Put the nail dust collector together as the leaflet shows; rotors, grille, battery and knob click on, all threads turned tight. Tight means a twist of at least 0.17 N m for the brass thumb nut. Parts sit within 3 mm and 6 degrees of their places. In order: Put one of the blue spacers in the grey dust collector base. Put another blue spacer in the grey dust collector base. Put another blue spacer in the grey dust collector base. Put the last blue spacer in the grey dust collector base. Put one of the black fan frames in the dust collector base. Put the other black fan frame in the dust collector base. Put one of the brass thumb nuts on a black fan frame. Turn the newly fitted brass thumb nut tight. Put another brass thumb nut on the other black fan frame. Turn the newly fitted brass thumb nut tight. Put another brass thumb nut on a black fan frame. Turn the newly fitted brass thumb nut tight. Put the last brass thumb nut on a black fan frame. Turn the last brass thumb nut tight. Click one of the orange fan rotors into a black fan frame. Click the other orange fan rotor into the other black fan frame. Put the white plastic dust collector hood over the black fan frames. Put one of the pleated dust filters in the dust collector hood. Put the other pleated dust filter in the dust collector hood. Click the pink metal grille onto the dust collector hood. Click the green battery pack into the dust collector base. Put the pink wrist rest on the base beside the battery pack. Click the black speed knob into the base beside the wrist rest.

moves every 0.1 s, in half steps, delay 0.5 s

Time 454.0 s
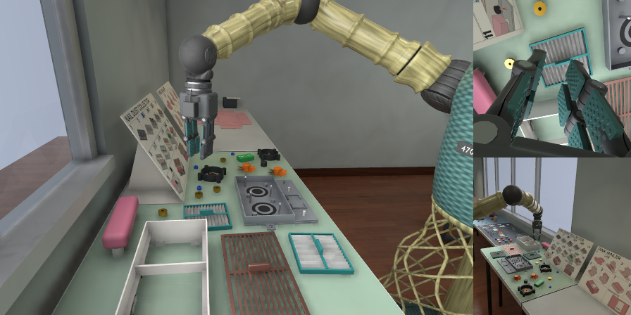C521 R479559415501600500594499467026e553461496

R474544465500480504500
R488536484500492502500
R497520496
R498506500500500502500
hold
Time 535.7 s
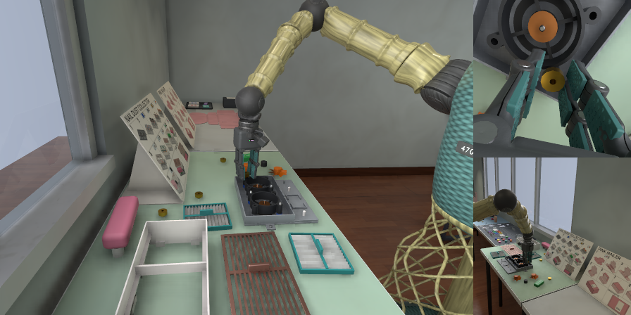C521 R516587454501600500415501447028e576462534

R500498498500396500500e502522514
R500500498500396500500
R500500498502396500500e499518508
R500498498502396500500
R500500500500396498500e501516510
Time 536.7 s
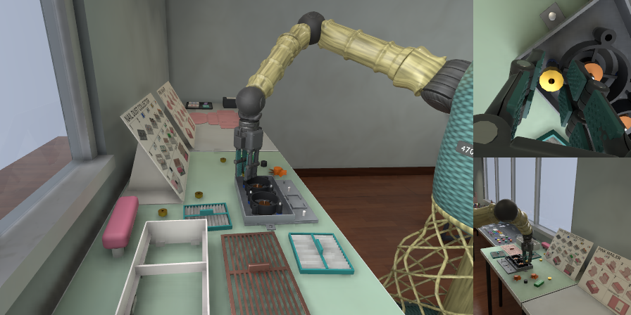C521 R516587454501600501582500442028e577472540

R500502500500396498500e501516508
R500498500500396500500
R502498500500398500500e503514508
R500498498500396500500
R500500498500396500500e501512506
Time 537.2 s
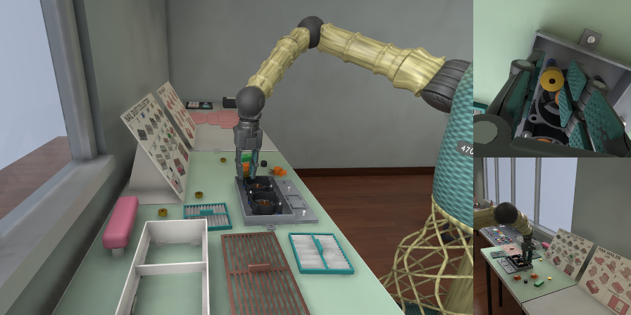C521 R516587454501600501593499536028e577476542

R500500498500396500500
R502500500500398498500e501512506
R500500500500428498500
R500500500500470500500
hold
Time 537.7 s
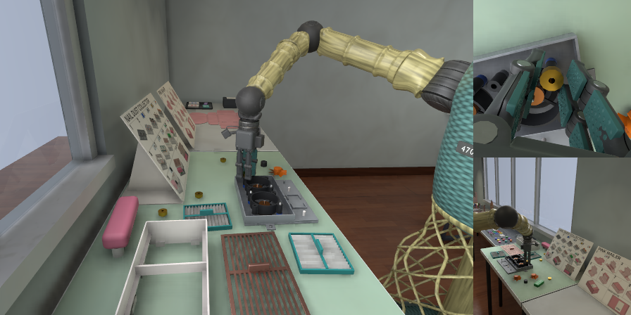C521 R516587454501600501522499598028e577479544

R502498498500500500500
R500500498500500500490
R500500500500502500500
R500500500500506500500
R500498498500536500500
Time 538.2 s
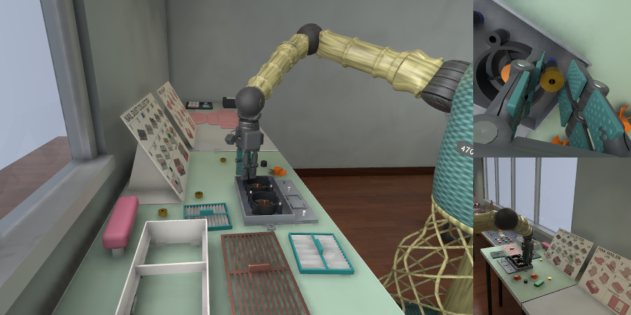C521 R516587454501600500461500592028e578481545

R500498498500576500500e499494496
R502498500500598500496
R500498498500604502500e500494498
R500498498502604502500
R502498500500604500500e499488494
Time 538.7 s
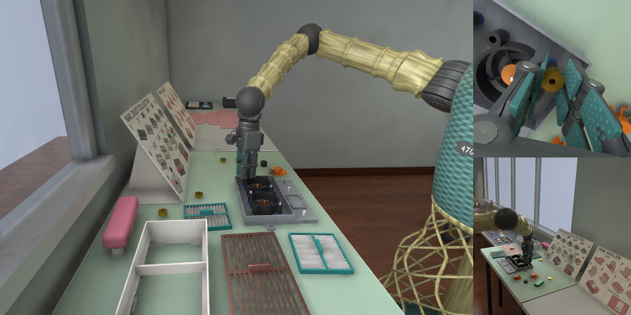C521 R516588454501600500466500594021e577480544

R502498500500604500500e500490496
R502498498500604500500
R500498498502604502500e499486494
R502498500502604502500
R502498500500604500500
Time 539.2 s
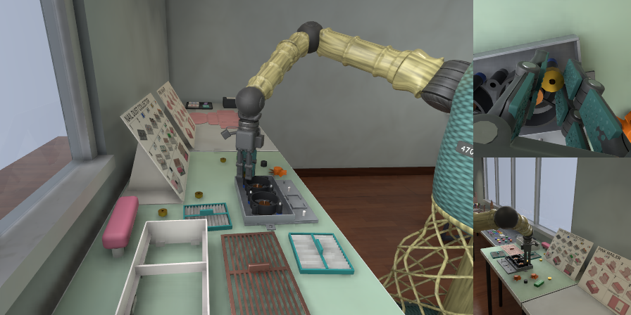C521 R516588454501600500554499584021e577478543

R502498498500604500500e496444467
R502498498500604500500e492418447
R502498500502604500500
R502498500502604500500e497460471
R502498498502604500500
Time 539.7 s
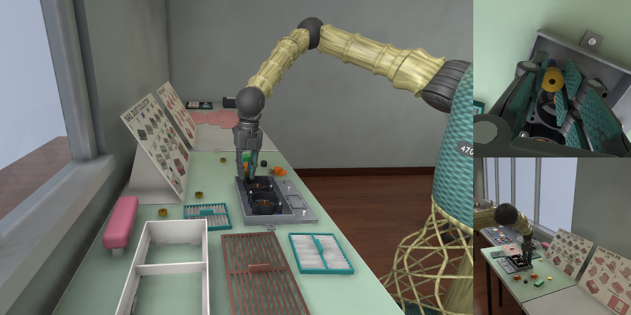C521 R516588454501600500600499502021e577474541

R502498498502604500500e497470475
R502496498502604500500
R502496498502604502500e497468471
R502496498502604502500
R502496498500606500500e496462463
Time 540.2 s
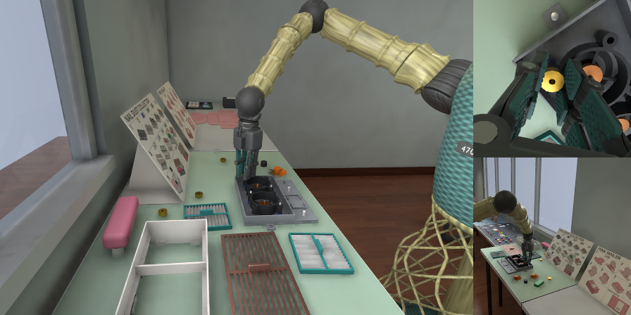C521 R516588454501600500557499418021e575459531

R502496498500608500500e497462461
R502496498500610500500e497460457
R502496496500610500500e498458451
R502496496500608500500e497458445
R502496496500608500500e497456439
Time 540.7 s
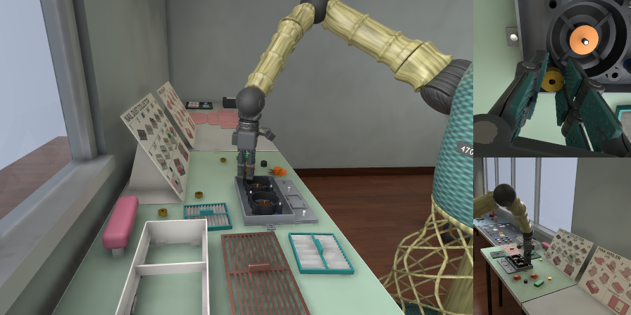C521 R516588454501600500472500404021e575453525

R502496496502606500500e498456435
R502496496502572500500
R502496498500530500500
R502496498500506500500
hold
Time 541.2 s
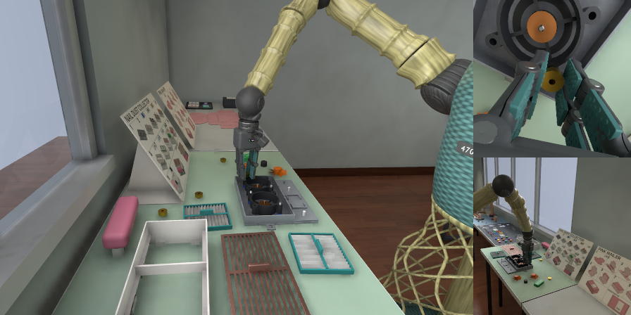C521 R516588454501600500401501485021e573440510

R502496496500498500510
R502496496500496500508
R502496498500490500500
R500498502500456500500e502518532
R500500502500412500500e503538559
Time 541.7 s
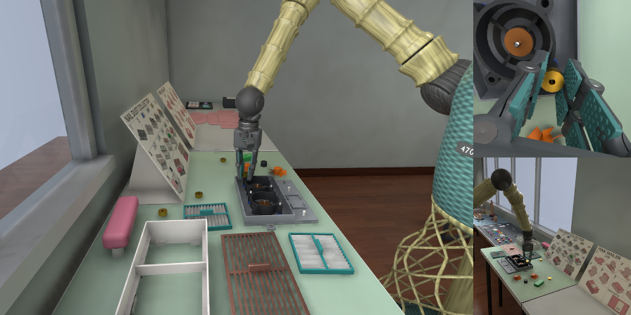C521 R516588454501600500404501528021e573436504

R500502500500390500500e502546565
R500500500500386500500e503548561
R500500498500388500500e504544553
R500500498500390500500e502542547
R500500500500392498500e503540541
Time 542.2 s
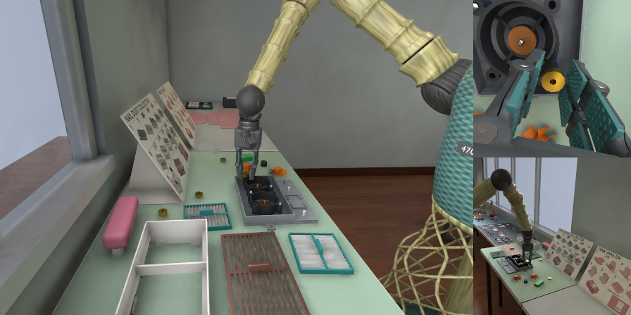C521 R516587454501600500400501504029e573440510

R500500500500392498500e504538537
R502500500500394500500e504534533
R500498498500396500500e503530529
R500498498500398500500
R500502500500398500500e503528525
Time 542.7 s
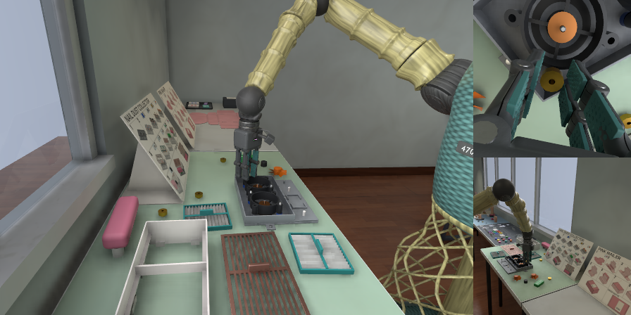C521 R516587454501600500447501415029e575451524

R500500498500396500500e501530522
R500500498500396500500e503540529
R500500498500398498500e503540529
R500500500500398500500
R500500500500398500500e502520514
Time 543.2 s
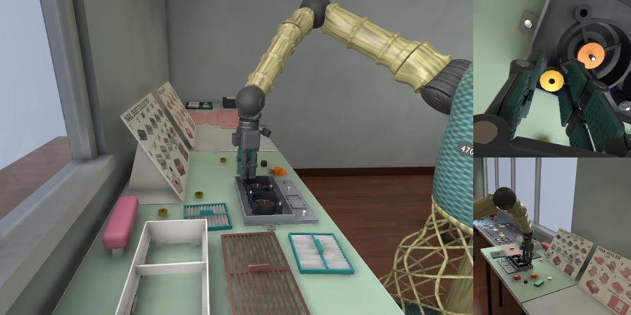C521 R516587454501600500542500409029e576460532

R500498498500398500500e502522514
R502500500500398500500
R500500500500398500500e501516508
R500498498500396500500e501518510
R500500498500396500500e501518510
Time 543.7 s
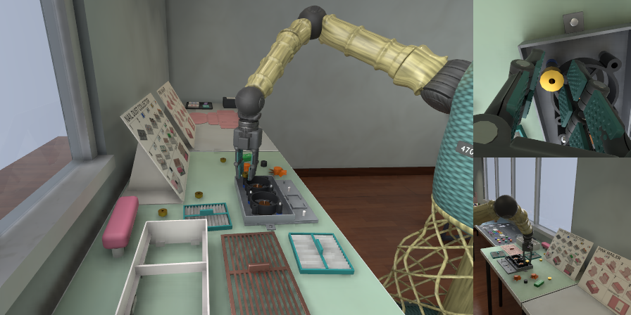C521 R516588454501600500599499484029e576468538

R502500500500398500500
R502500500502398500500e501512506
R500498498500410500500
R500498498500448498500
hold
